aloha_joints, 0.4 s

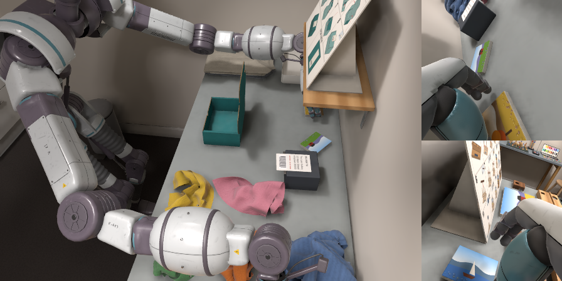R joints 72 44 -29 62 11 -88 98, 855 -690 897, 26 -5 -96, -10 -99 3, 94, tips 21 0 153, 30 115 155, 6 115 154. L joints 74 28 -33 59 75 -71 -87, 920 253 837, 36 2 -93, -6 100 0, 119, tips 21 12 152, 30 -129 154, 6 -129 154. Torso joints 472. Base. Camera 774 -873 1728, -19 68 -71, 98 21 -7
[1.289, 0.485, -0.569, 1.036, 1.313, -1.239, -1.521, 1.00, 0.021, 0.012, 0.152, 0.030, -0.129, 0.154, 0.006, -0.129, 0.154, 1.250, 0.763, -0.508, 1.089, 0.191, -1.531, 1.705, 0.79, 0.021, 0.000, 0.153, 0.030, 0.115, 0.155, 0.006, 0.115, 0.154, 0.472, 0.000, 0.000, 0.000]

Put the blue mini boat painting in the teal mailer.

[1.286, 0.488, -0.568, 1.042, 1.312, -1.238, -1.518, 1.00, 0.021, 0.012, 0.152, 0.030, -0.128, 0.153, 0.006, -0.128, 0.154, 1.284, 0.703, -0.520, 0.911, 0.144, -1.399, 1.716, 0.79, 0.021, 0.000, 0.153, 0.030, 0.115, 0.155, 0.006, 0.116, 0.154, 0.472, 0.000, 0.000, 0.000]
